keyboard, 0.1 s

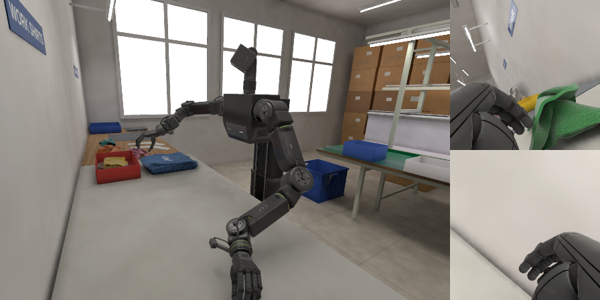R -423 282 1130, -32 93 -18, -81 -37 -46, 44, tips 12 11 104, 18 68 105, 3 68 105, -11 68 102, -23 70 92. L 42 472 412, -13 70 -71, -24 67 70, 30, tips 13 -19 104, 17 -61 105, 3 -62 105, -11 -63 102, -23 -64 92. Base. Camera 514, 1 24 97, 100 -3 0

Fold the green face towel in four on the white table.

L> d1 f1 s4 q1 j2
